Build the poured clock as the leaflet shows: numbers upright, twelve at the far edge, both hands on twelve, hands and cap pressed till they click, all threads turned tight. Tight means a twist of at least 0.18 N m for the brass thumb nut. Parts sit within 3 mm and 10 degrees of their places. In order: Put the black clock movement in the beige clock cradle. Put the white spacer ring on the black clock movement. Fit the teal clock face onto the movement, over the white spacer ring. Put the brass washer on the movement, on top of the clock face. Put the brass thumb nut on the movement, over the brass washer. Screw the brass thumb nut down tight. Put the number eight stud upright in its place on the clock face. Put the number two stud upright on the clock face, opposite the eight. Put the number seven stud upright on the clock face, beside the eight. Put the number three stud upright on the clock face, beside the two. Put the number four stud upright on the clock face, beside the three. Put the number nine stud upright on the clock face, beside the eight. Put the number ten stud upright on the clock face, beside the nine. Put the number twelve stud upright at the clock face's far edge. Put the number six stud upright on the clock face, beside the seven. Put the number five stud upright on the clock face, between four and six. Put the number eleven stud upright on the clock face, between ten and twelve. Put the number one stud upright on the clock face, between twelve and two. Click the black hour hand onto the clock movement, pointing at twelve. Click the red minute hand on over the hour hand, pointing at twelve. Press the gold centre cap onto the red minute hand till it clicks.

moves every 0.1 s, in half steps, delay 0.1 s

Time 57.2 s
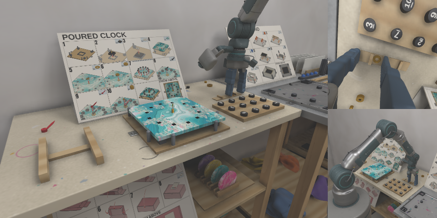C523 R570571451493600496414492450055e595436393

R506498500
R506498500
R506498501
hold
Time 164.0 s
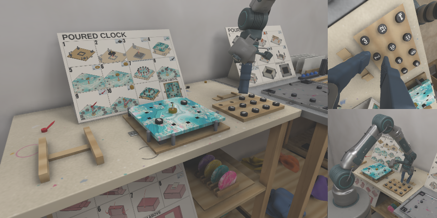C523 R576563432494598480470479407031e599427387

R499526496
R499520496
R500512498
R500506498
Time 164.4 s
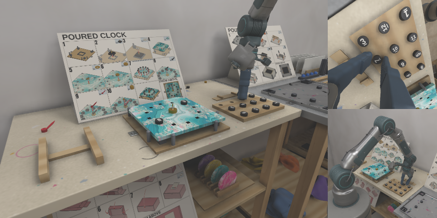C523 R576568432493598480470479407027e599430389

R500504498
R500502498
hold
R500502498500500500474
hold
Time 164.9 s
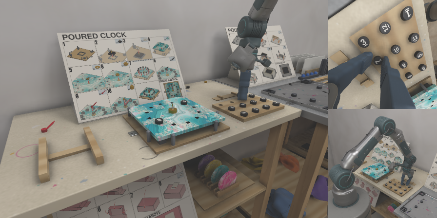C523 R576569432493598481470480407026e598430390

hold
R499500496
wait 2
R501494496
R501486496
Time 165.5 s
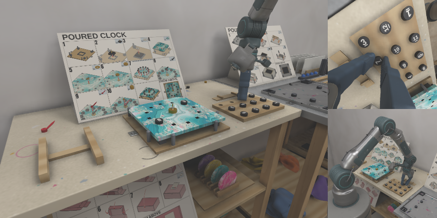C523 R576569432493598481470480407020e598431390

R501472496
R497464495
R482462483
R463466466
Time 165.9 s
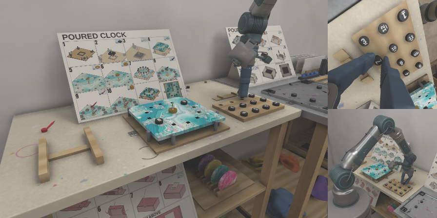C523 R576565432493598481470480407020e599428387

R436470442
R416472425
R405476418
R404478415498500501500
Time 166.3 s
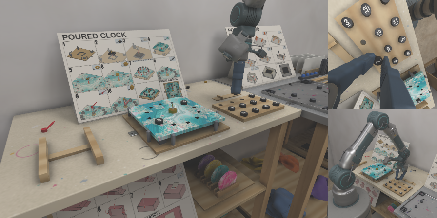C523 R563559421494598481470480407020e593422379

R404482414
R405484412
R405486412
R405486412
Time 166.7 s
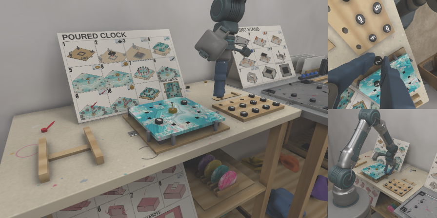C523 R543555403494598480470479407020e583418368

R405488412497500503500
R405492412
R404502414
R409510419
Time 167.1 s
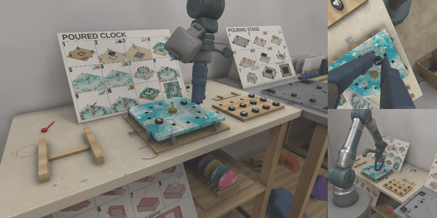C523 R523553384493598480470479407020e573417358

R430512437
R453510457
R476504481
hold
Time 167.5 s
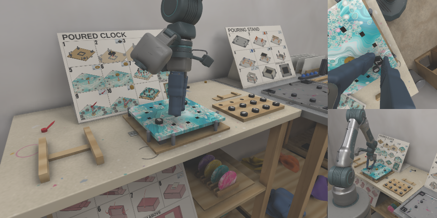C523 R508556370493598479470478407020e564420351

R502498500
hold
hold
hold
hold
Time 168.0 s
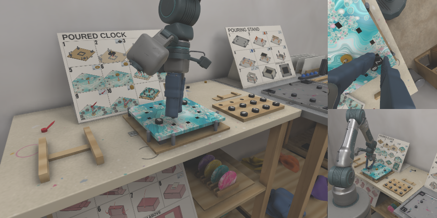C523 R507556369493597479470478407020e564420351

R502498500
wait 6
R502506499
R503518497
R503526497498502500500
R502526499
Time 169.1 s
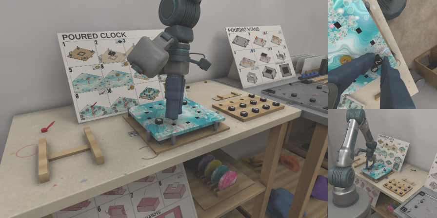C523 R507558369493597479470478407020e563421352

R502520500
R502512499
hold
hold
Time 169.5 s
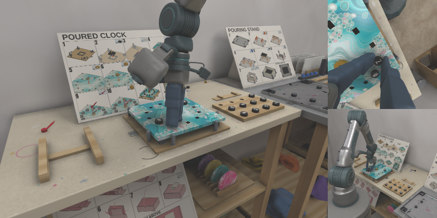C523 R507563369493597478469477408020e560424353

hold
R502496499500500500510
R502496499500500500507
hold
hold
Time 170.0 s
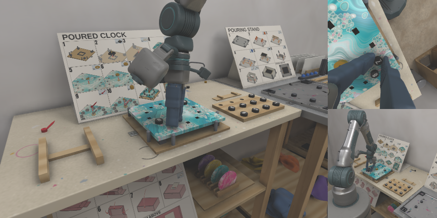C523 R507563369493597478469477408024e560424353

hold
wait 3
R500498500
R500494498
R502484499
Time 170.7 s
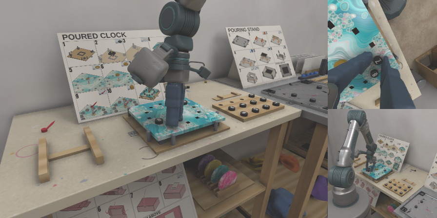C523 R507562369493597479469477408027e560424353

R508472502500498502504
R528470520500492502500
R550476538500486500500
R576482559500480500500
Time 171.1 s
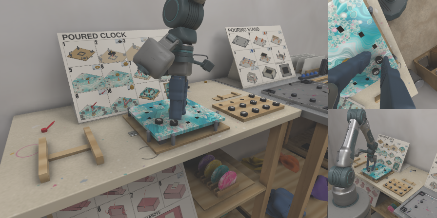C523 R511558372493597478473477406031e564421353

R593488573500476500500
R601492580502474500500
R601496580502472499500
R601502580502468499500
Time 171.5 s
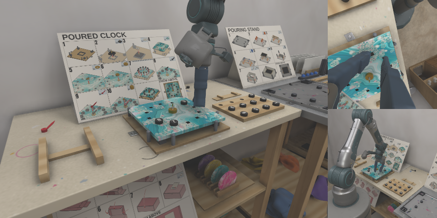C523 R530556387496597478490477403031e573418360

R601506580502466499500
R601510580502468499500
R599510581503470497500
R599510581503474497500
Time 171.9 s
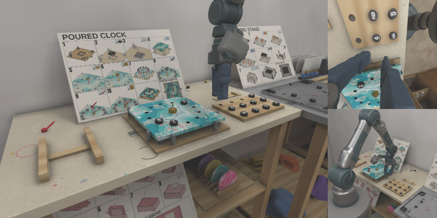C523 R551558405500598478513478403031e583419370

R599510579503478497500
R599510581502480499500
R599510581502482499500
R598512579501482496500
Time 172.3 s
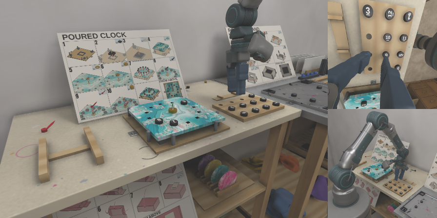C523 R571560423504598479529479407031e592423380

R592510575503482497500
R572508558502486499500
R548504539502492499500
R524500519
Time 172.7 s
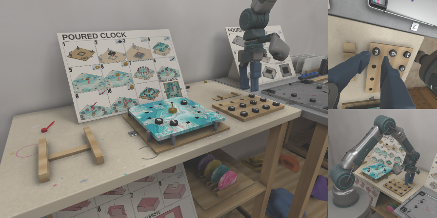C523 R588562437507598480539479410031e601428389

hold
hold
R499498498
hold
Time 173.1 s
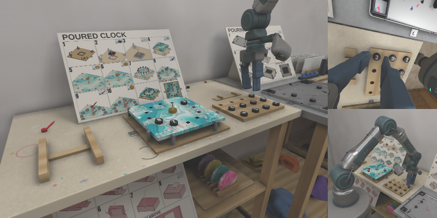C523 R590562439508598480539479410031e603429390

hold
hold
R497498495
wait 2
R500496498
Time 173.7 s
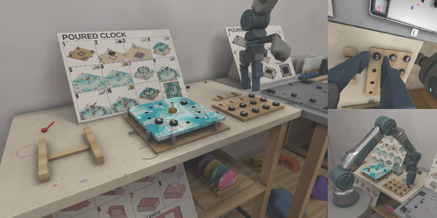C523 R590563439508598481539479410031e602429390

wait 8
R501506496500500500496
R501514496
R503522497
R503524497
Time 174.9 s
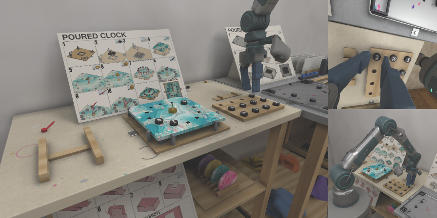C523 R590564439508598480539479410031e602430390

R501518496
R500510498
R500506498
R500506500
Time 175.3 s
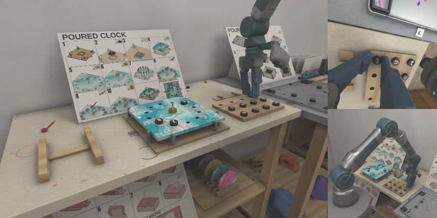C523 R590569438508598480539479410027e602433392

hold
hold
R501502496500500500474
hold
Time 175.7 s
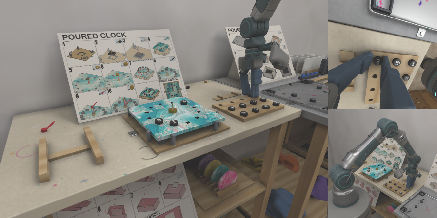C523 R590569439508598481539480410026e602433393

hold
hold
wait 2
R499494496
R499488496
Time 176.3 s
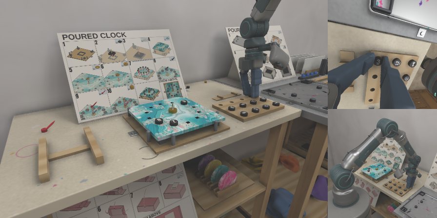C523 R590569439508598481539479410020e602433393

R500474498
R499466496500498500500
R486464488500488500500
R468466479500476498500
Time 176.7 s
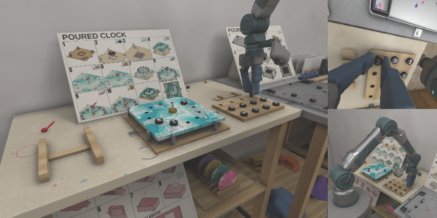C523 R590565439508598481540479411020e602430391

R440472462500456498500
R416476450500440500500
R403478442500434500500
R402480440500434500500
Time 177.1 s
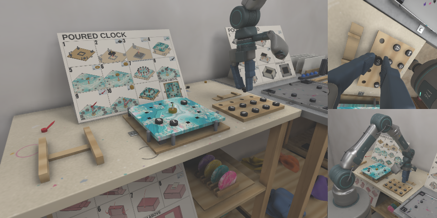C523 R578560432514598485565479427020e594425383

R400482439500438500500
R398482441500440500500
R398482441498440500500
R398486441498436500500
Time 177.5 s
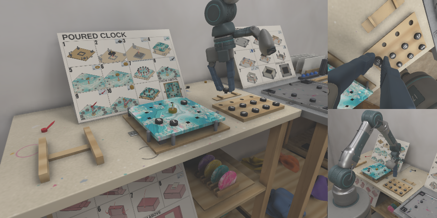C523 R557556419520598493591479464020e581422372

R399494443498426500500
R402504448498420501500
R424508460500432502500
R449506473500452502500
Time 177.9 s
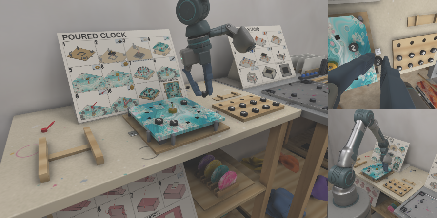C523 R535555407522597503596477516020e569422362

R477502486500476502500
hold
hold
R502498499500500500500
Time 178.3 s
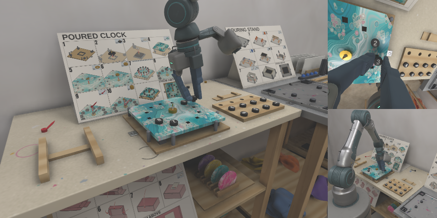C523 R528556403521598508590478537020e565423359

hold
hold
hold
R502498500
hold
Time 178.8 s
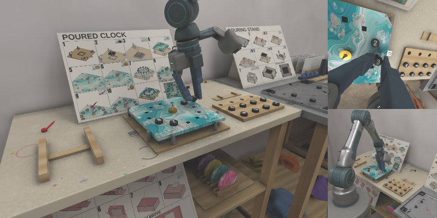C523 R528556403521597508590478537020e565423359

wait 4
R502498499
hold
hold
R502496499
hold
hold
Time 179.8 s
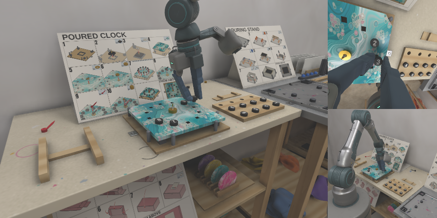C523 R529556403521598508590478537020e565423359

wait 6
R502508499502498500500
R500518498
R500526498500498500500
R500526498500498500500
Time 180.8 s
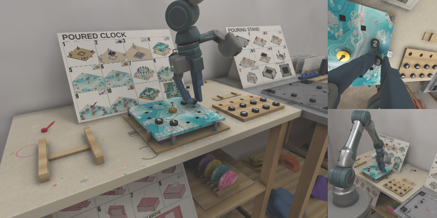C523 R529559403521597509590478538020e565424359

R502520499
R502510499
R502504499
hold
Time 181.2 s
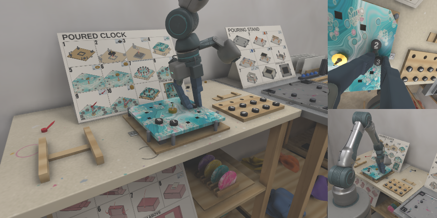C523 R529563403521597509589478539020e563427361

hold
R502500499500500500510
R502498499500500500507
hold
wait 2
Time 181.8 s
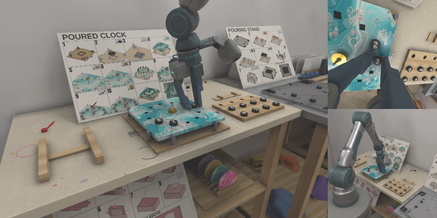C523 R529563403520598509589478539026e563426361

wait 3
R500498498
R502496499
R502486499
R508476500500500500505
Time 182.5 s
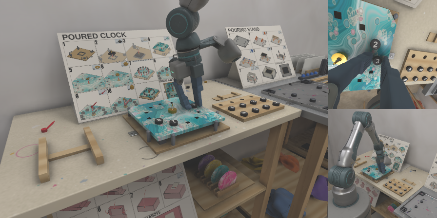C523 R529563403520598509589478539027e563426361

R526470505502508500500
R549472509502520500500
R578480512500538502500
R601492516500552502500
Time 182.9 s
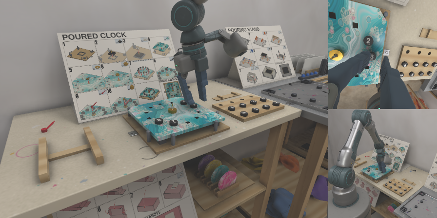C523 R534558404521598508592478533032e568422360

R610510516500554502500
R604524514500546502500
R578524512500532500500
R550518507500518498500
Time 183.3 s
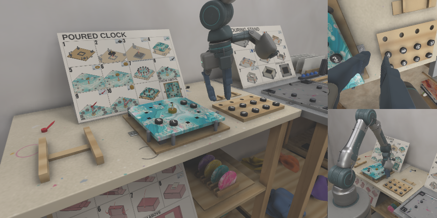C523 R555559408520598500598480498032e578419366

R522508502500508498500
R509500498
hold
hold
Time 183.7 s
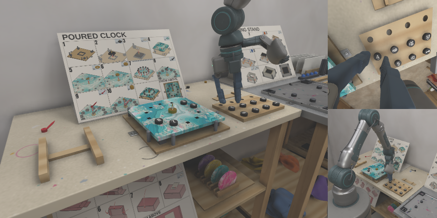C523 R562562410520598498597480489032e581420369

hold
hold
R499498498
hold
hold
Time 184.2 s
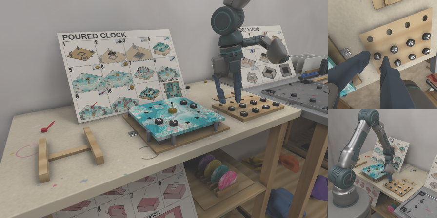C523 R562562409520598498597480489032e581420369

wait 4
R502506499500500500496
R504514499
R504522499
R505526497
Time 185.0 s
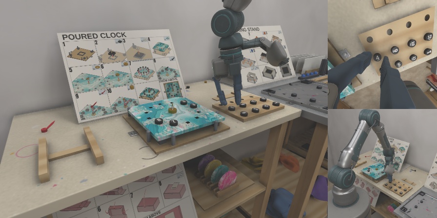C523 R562564410520598498597479489028e580421370

R503520497
R502512499
R500506498
R499504498
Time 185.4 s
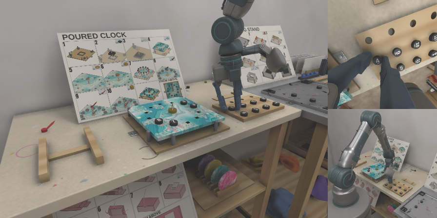C523 R563569410520598498597479489028e579423373

R499502498
hold
R500502498500500500473
hold
hold
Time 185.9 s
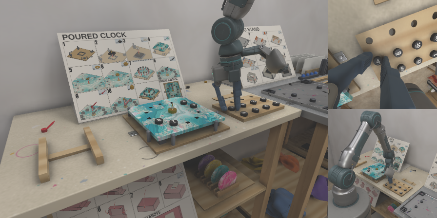C523 R563569410520598498597480489026e579424373

hold
hold
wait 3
R500492498
R500486498
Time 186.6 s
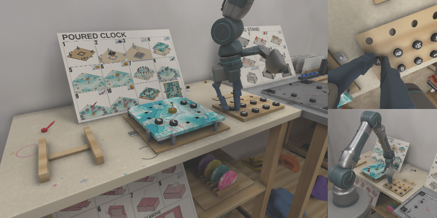C523 R562569410520598498597480489020e578424373

R500474498
R499464496
R483458487
R460458477
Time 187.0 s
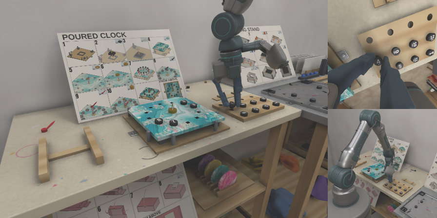C523 R562565409520598498597480489020e580421371

R431458462
R408460449500502498500
R398472441499502498500
R399488441498502500500
